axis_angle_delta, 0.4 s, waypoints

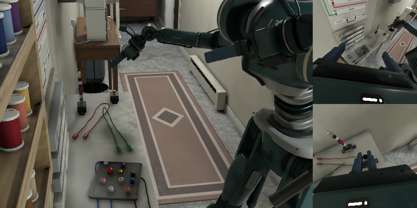R 398 -650 166, 69 -24 -68, -34 -94 -1, 15. L 338 227 485, 46 -77 -43, -88 -48 -9, 110. Base. Camera 701 879 719, -28 -86 -43, -95 30 2

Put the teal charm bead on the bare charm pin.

right position: 0.0 0.0 -7.2; gripper: 1.1
left position: 0.0 0.0 0.0
base: 0.0 0.0 0.0
